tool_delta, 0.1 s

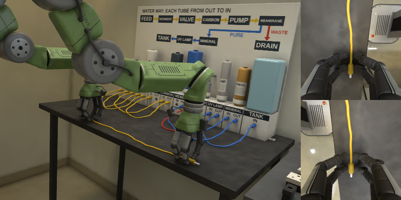R 140 336 763, -2 100 2, 66 -1 76, 14, tips 19 -16 146, 18 14 147, -18 16 147, -18 -16 146. L -228 336 1086, 2 100 -1, -66 0 -75, 13, tips 18 14 147, 18 -15 147, -18 -15 147, -18 15 147. Base. Camera 351, 2 21 98, 100 -9 0

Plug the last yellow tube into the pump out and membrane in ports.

R500500503500500500491t500504500i500494499m500495500r500504500 L500500503500500500491t500495500i500505500m500504500r500496500 B500500500
